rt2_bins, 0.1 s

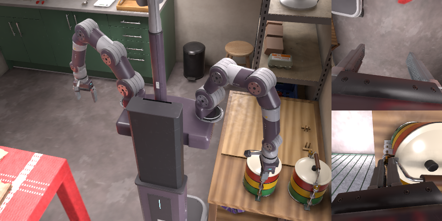R -81 -472 197, 0 -1 -100, 98 22 -1, 10. L 172 528 267, 0 0 -100, 0 100 0, 94. Base. Camera -1029 -344 1396, 71 24 -67, 28 -96 -5

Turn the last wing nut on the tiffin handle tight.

0 128 128 127 128 128 92 228 128 128 128 128 128 128 0 128 128 128
